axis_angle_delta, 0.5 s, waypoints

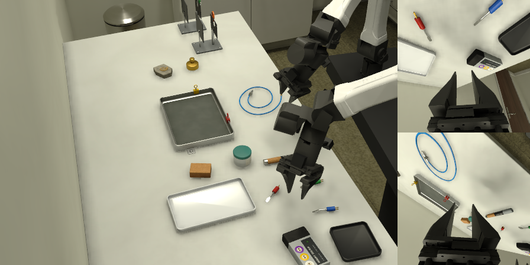R 369 -193 113, 55 -8 -83, -45 81 -38, 38. L 444 191 107, 39 35 -85, -73 68 -5, 34. Camera 746 1089 1112, -6 -76 -65, -99 13 -6

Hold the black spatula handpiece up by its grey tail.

right position: -0.7 13.7 -6.3; rotation: 0.73 -0.19 -0.66 28.4
left position: 1.7 -0.3 -1.0; rotation: 0.97 -0.06 -0.24 5.7
